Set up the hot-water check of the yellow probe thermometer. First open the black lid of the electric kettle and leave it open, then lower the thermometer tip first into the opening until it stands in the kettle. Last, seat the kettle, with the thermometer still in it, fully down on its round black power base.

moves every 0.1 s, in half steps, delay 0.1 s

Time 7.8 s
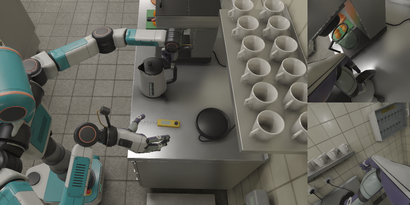C560 R498688335562545564573499431093t515490622i521603619m504605623r487605619l472601598e431694247 L520758456496593463502463407012t515475622i515431623m506464587r491468578l481468571e440712457

Lt500497501i500504500
Lt499502500i500505499
Lt500502500i501505499
Lt500499499i500498500
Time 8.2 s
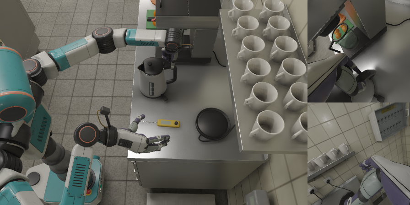C560 R498688335562545564573499431093t515490622i521603619m504605623r487605619l472601598e431694247 L520758456496593463502463407009t515473622i515435623m506464587r491469579l481468571e440712457

Lt501489497i501507499m500500498r500500498l501500499
Lt501481495i502515497m500502496r500501496l502501496
Lt501482495m500502496
Li502515496m500502496r500501496l502501496
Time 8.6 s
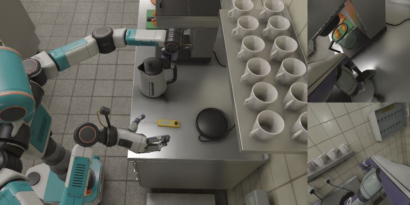C560 R498688335562545564573499431093t515490622i521603619m504605623r487605619l472601598e431694247 L520758456496593463502463407006t516472621i516437622m506465585r492469577l482468569e440712457

L499500498t501482494i502515496m500502496r500501496l502501496
L500500494499504498500t502479493i503518495m500502496r500501496l501501496
L501500485499510498500t502478491i504521493m500501496r500501496l501501496
L500500470498516501500i504523493m500501496r500501496l501500497
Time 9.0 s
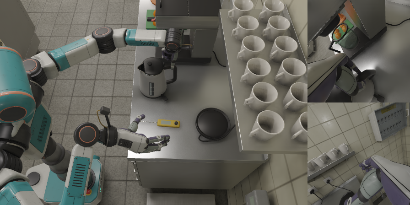C560 R498688335562545564573499431093t515490622i521603619m504605623r487605619l472601598e431694247 L520758456496593463501463407003t516470622i515436622m507467580r492470573l484470564e440712457

L502500457498522501500m500501496r500501496l501500497e501498497
L500500451498528501500t500480492m500501496r500501496e500498500
L496500451500530500500i503524492m500500496r500501496l500500498e499500503
L491500450500528500500
